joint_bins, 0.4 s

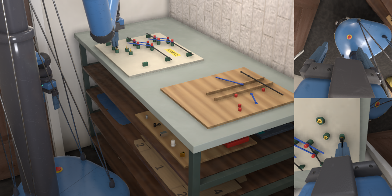R joints -35 23 84 0 -107 151, 481 66 830, 0 0 -100, -90 43 0, 4. L joints 0 -37 99 0 -61 0, 150 216 597, 0 0 -100, 0 -100 0, 94. Torso joints 651. Base. Camera -894 -1244 1508, 69 56 -46, 62 -79 -4

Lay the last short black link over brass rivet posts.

128 127 124 128 133 128 1 128 128 128 128 128 128 255 128 128 128 128
